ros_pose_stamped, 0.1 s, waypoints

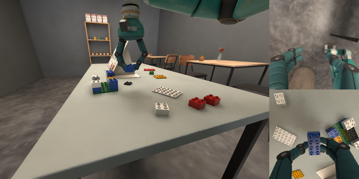R 530 -189 101, 0 0 -100, 59 81 0, 25, tips 0 -21 145, 12 21 146, -12 21 146. L 330 391 195, 0 0 -100, 0 -100 0, 60, tips 0 39 145, 12 -38 147, -12 -38 147. Base. Camera 171 -39 150, 85 -39 -35, -42 -91 0
right_pose: {position: {x: 0.5298, y: -0.1894, z: 0.1014}, orientation: {x: -0.308, y: -0.951, z: -0.001, w: 0.001}}
right_gripper: {position: 0.0253}
right_thumb: {thumb_x: 0.0000, thumb_y: -0.0213, thumb_z: 0.1446}
right_index: {index_x: 0.0115, index_y: 0.0212, index_z: 0.1464}
right_middle: {middle_x: -0.0115, middle_y: 0.0210, middle_z: 0.1463}
left_pose: {position: {x: 0.3304, y: 0.3912, z: 0.1955}, orientation: {x: 1.000, y: 0.001, z: 0.000, w: 0.000}}
left_gripper: {position: 0.0604}
left_thumb: {thumb_x: 0.0000, thumb_y: 0.0393, thumb_z: 0.1453}
left_index: {index_x: 0.0115, index_y: -0.0382, index_z: 0.1466}
left_middle: {middle_x: -0.0115, middle_y: -0.0382, middle_z: 0.1466}
base: {forward: 0.0000, left: 0.0000, turn_left: 0.000}

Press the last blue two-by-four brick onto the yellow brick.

right_pose: {position: {x: 0.5682, y: -0.1394, z: 0.0996}, orientation: {x: -0.044, y: -0.999, z: 0.001, w: 0.001}}
right_gripper: {position: 0.0110}
right_thumb: {thumb_x: 0.0000, thumb_y: 0.0047, thumb_z: 0.1321}
right_index: {index_x: 0.0115, index_y: -0.0010, index_z: 0.1384}
right_middle: {middle_x: -0.0115, middle_y: 0.0009, middle_z: 0.1384}
left_pose: {position: {x: 0.3303, y: 0.3908, z: 0.1957}, orientation: {x: 1.000, y: 0.001, z: 0.000, w: 0.001}}
left_thumb: {thumb_x: 0.0000, thumb_y: 0.0391, thumb_z: 0.1454}
left_index: {index_x: 0.0115, index_y: -0.0389, index_z: 0.1465}
left_middle: {middle_x: -0.0115, middle_y: -0.0389, middle_z: 0.1465}
base: {forward: 0.0004, left: 0.0000, turn_left: 0.000}
